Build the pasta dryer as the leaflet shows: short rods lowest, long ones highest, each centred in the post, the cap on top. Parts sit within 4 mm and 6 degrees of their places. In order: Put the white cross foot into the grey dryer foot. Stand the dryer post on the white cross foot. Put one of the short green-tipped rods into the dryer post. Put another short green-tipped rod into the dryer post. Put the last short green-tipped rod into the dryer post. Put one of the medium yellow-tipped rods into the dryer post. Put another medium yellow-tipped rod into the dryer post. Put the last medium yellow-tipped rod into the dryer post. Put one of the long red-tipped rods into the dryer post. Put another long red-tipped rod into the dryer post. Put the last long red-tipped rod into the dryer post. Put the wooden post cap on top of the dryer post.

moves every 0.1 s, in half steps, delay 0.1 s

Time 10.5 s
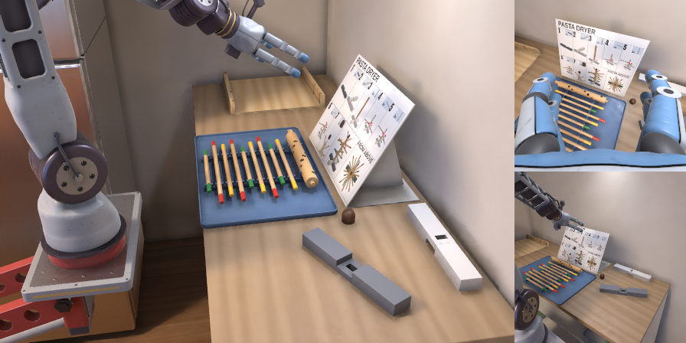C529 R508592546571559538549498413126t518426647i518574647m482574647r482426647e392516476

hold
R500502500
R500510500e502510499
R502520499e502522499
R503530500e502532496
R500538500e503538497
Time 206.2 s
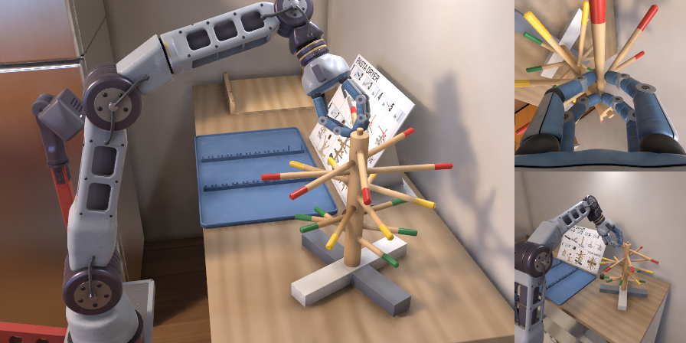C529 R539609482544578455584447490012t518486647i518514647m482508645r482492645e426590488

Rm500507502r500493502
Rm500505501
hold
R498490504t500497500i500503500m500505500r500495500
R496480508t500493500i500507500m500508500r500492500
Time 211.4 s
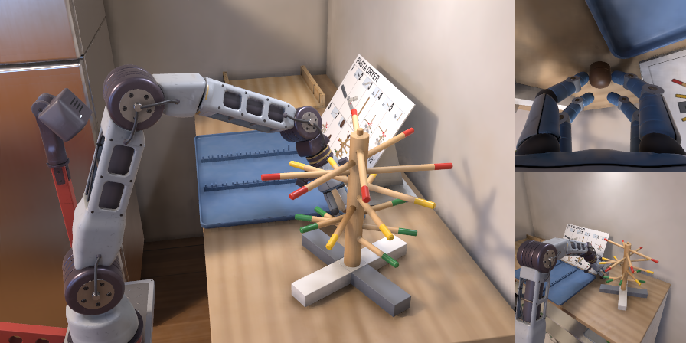C529 R549677514551584482532501595031t518477647i518524647m482518646r482483647e434593494

Rm500496500r500505500
Rm500495500r500506500
Rm500495500r500506500
Rm500495500r500505500
Rm500495500r500505500
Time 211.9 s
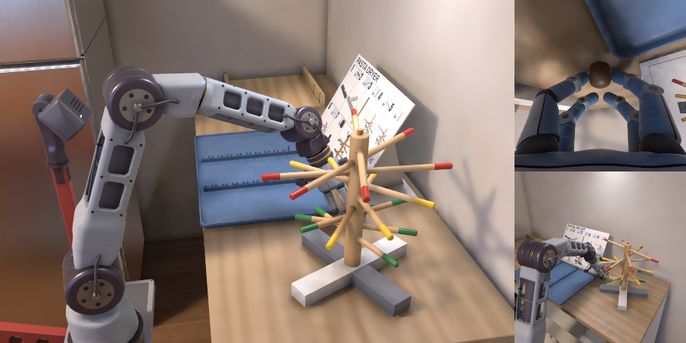C529 R549677514551584482532501595031t518477647i518524647m482511647r482491647e434593494

Rm500495500
Rt500503499i500495498m500497498r500504498
R500498500t500509498i500487496m500490495r500511494
R498490501t500514496i500480493m500483491r500518490
R494480502t500515495i500479492m500481490r500519489
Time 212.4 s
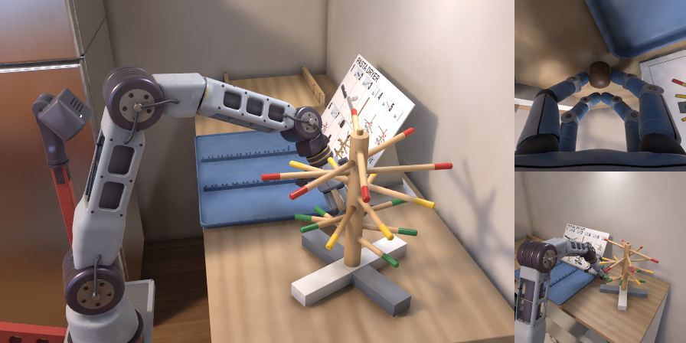C529 R549677514551584482532501595028t518478646i518522646m482507646r482495646e434593494

R490466503r500519490
R488458505i500480493
R490462503
R494476502
R496488501
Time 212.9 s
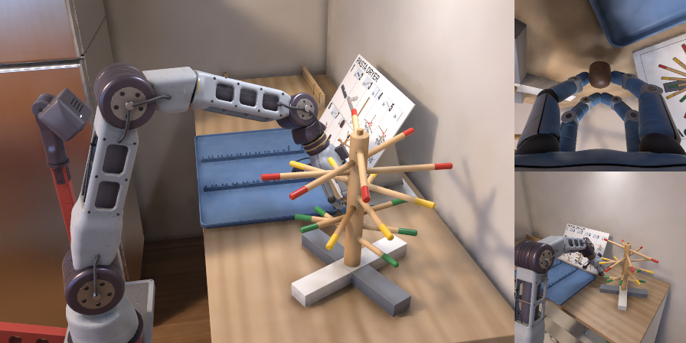C529 R547669514551584482532501595026t518479646i518521646m482506646r482496646e430592493

R498496501
hold
hold
R494490502
R488478510
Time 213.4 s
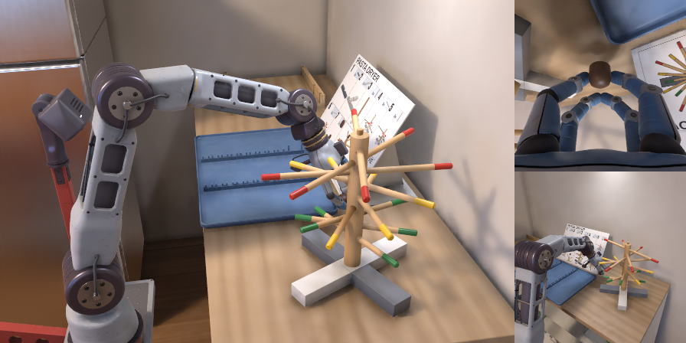C529 R546667515551584482532501595026t518479646i518521646m482506646r482496646e430592493

R487468531503506500500
R488466551506510501500
R488458554509512498500
R486444546512510495500
R477422516516506494500
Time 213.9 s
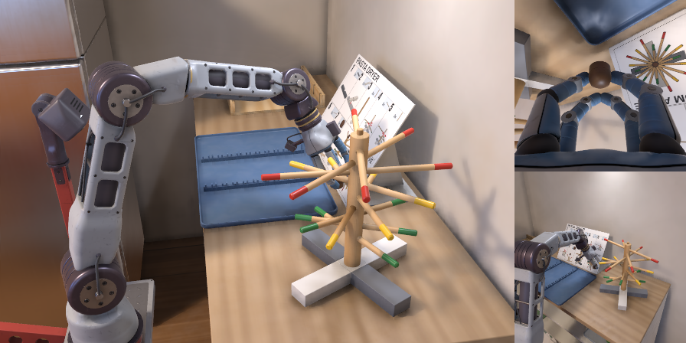C529 R543657525550585483538496592026t518479646i518521646m482506646r482496646e428592495

R469406484519500492500
R464396460518496490500
R464396447514494491500
R462396438510494490500
R461400434504492489500
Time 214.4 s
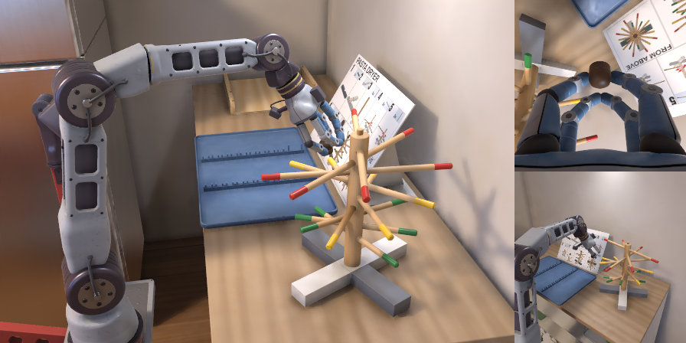C529 R534631518557582496536479591026t518479646i518521646m482506646r482496646e413588487

R466404427498492488500
R473408421494490489500
R488414414489490496500
R506420407486490501500
R526426403485488507500
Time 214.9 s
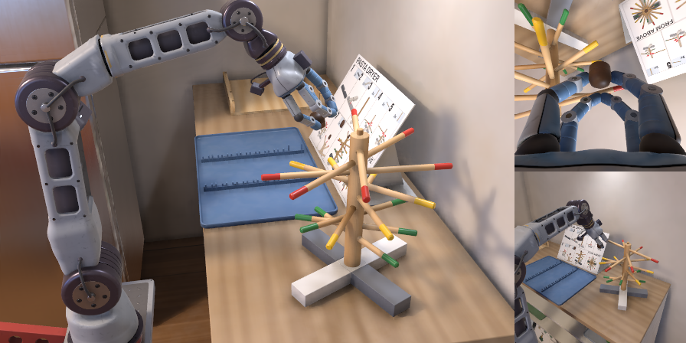C529 R527606497563578498526481595026t518479646i518521646m482506646r482496646e400587481

R540432404485486510500
R550444407485486513500
R554452411484488516500
R550470425486492514500
R539488444489494512500
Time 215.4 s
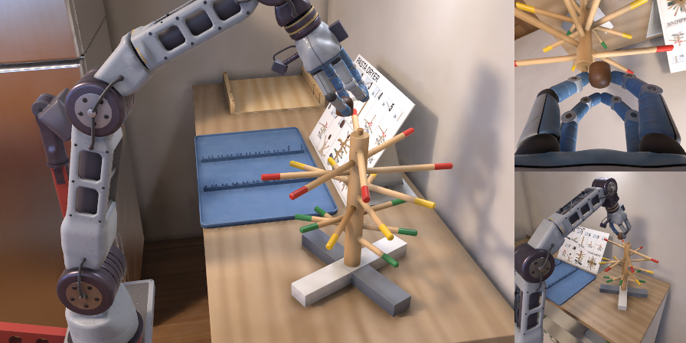C529 R538590472554584495515496599026t518479646i518521646m482506646r482496646e423590480

R524508467492496506500
R513524484
R503520495
R502510499500500500500
hold
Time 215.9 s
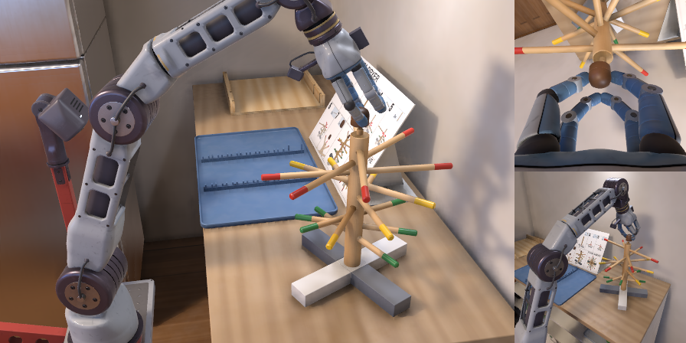C529 R543593465551586493512501599026t518479646i518521646m482506646r482496646e434593478

hold
R504506505
R506510508501502502500
hold
R501502502
R498500501
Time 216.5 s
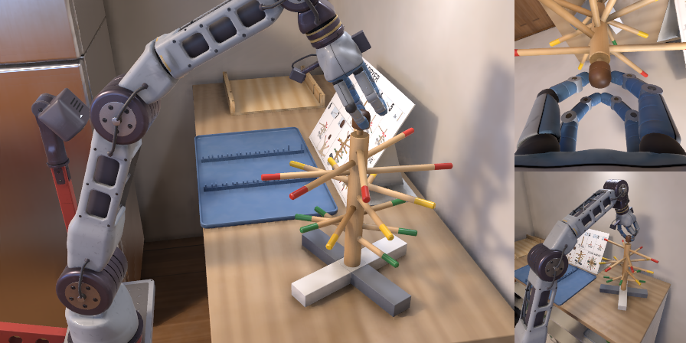C529 R544594466550586493513500599026t518479646i518521646m482506646r482496646e435593478

hold
hold
R500504500
R500510500
R500512500
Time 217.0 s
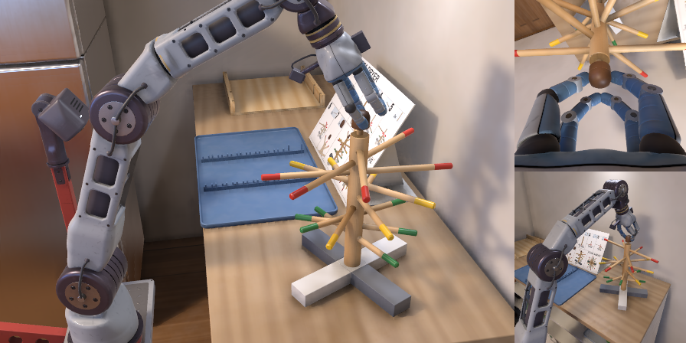C529 R543594466550586493513500599026t518479646i518521646m482506646r482496646e434593478

R500512500
R500512500
R500510500
R498508501
hold
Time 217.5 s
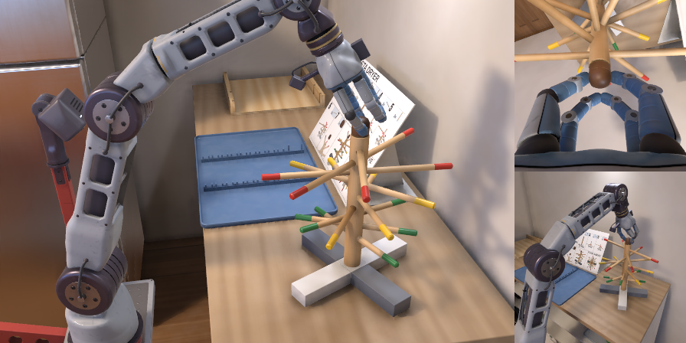C529 R543598466550586493513500599026t518479646i518521646m482506646r482496646e432592478

R500502500
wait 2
R500500500t500507498i500490497m500491496r500510496
Rt501500500i500499500m500499500r500501500
R502500499t500499500i500501500m500501500r500499500
hold
R500500500t500499499i500501499m500501499r500499499
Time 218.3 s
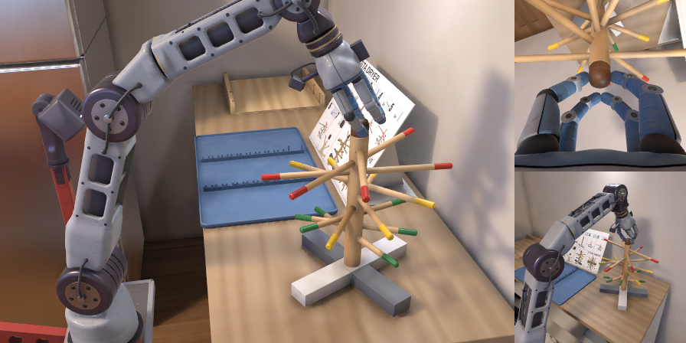C529 R543598466550586493513500599029t518478647i518522646m482508646r482494647e431592478

R498496501t500499500i500501500
R496488501t500495500i500505500m500505500r500496500
R488474502t500492500i500508500m500512500r500488500
R471454503t500489500i500511500m500519501r500481501
R453438505t500489500i500511500m500521501r500477501
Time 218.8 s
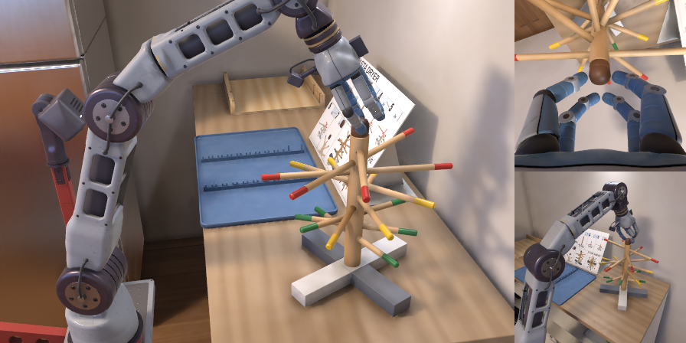C529 R542595467550586493513500599038t518473646i518527646m482512646r482490646e432592478

R430444509t500494500i500507500
R412458510t500498500i500503500r500490500
R405470511t500501500i500499500
R411480511t500502500
R432488509t500503500i500497500
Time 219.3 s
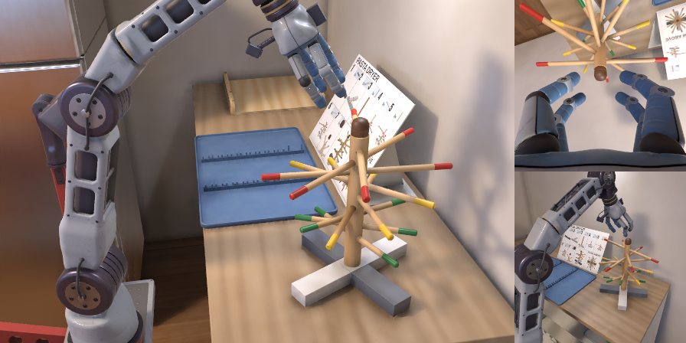C529 R523582469550586493513500599056t518464646i518536646m482532647r482468647e419589480

R458492506
R481498502
hold
hold
hold
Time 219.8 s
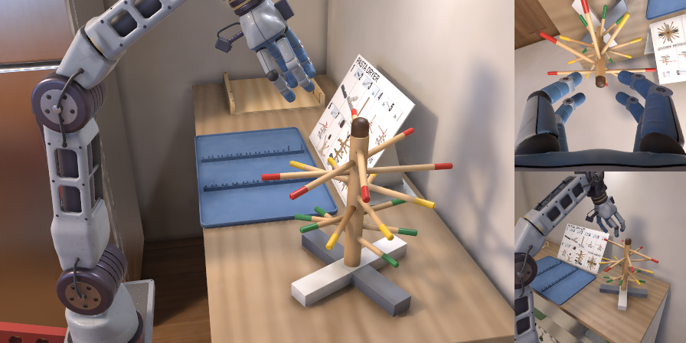C529 R512581470550586493513500599051t518466646i518533646m482533647r482467647e409587480

hold
hold
hold
hold
hold
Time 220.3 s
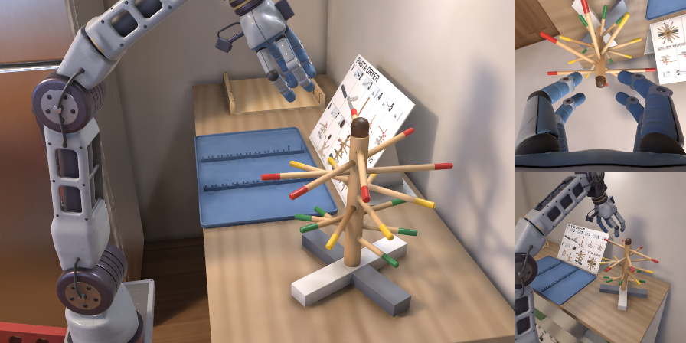C529 R512581470550586493513500599051t518466646i518533646m482533647r482467647e409587480

hold
hold
hold
hold
hold
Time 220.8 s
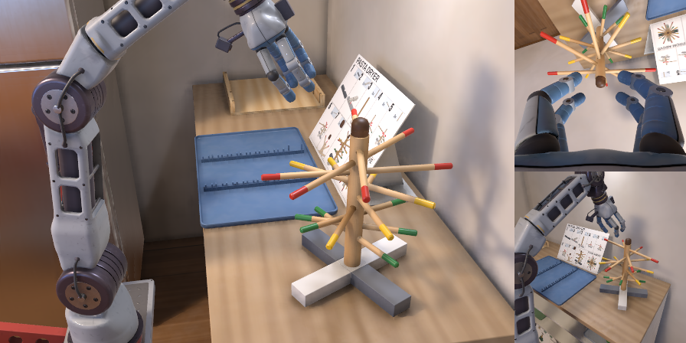C529 R512581470550586493513500599051t518466646i518533646m482533647r482467647e409587480

done
